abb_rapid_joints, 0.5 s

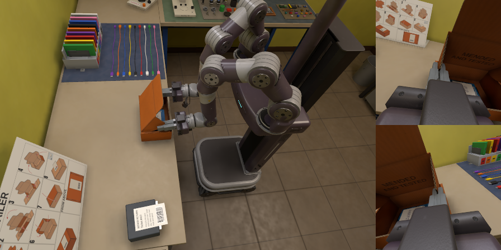R joints -24 28 86 67 26 -84 2, 497 -104 867, 99 -5 -13, -5 -100 -3, 2. L joints -26 47 52 94 29 -94 8, 496 93 869, 99 5 -13, 5 -100 2, 6. Torso joints 700. Base. Camera 523 640 1709, -15 -54 -83, -99 13 10
T_ROB_R: MoveAbsJ [-23.9,28.0,85.8,67.3,26.4,-83.7,2.2], vmax, fine, tool0;
T_ROB_R: g_MoveTo 1.9;
T_ROB_L: MoveAbsJ [-26.3,47.5,51.7,94.1,28.9,-94.1,7.7], vmax, fine, tool0;
T_ROB_L: g_MoveTo 6.2;
Set_torso [699.7];
Set_base [0.0,0.0,0.0];

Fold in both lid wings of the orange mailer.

T_ROB_R: MoveAbsJ [-23.2,35.6,82.7,66.4,24.9,-91.2,2.5], vmax, fine, tool0;
T_ROB_R: g_MoveTo 0.0;
T_ROB_L: MoveAbsJ [-25.9,51.8,53.2,90.1,28.2,-100.2,7.7], vmax, fine, tool0;
T_ROB_L: g_MoveTo 0.1;
Set_base [0.0,0.1,0.0];
